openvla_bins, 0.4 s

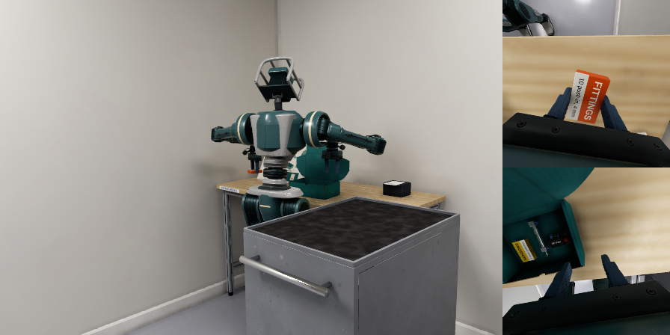R 463 22 2316, 2 99 15, 73 9 -68, 55. L 26 24 2739, 3 99 14, -46 -11 88, 51. Base. Camera 533, -3 -99 -14

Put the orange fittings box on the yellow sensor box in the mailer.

128 128 128 128 128 128 129 155 119 103 130 202 139 96 128 128 128
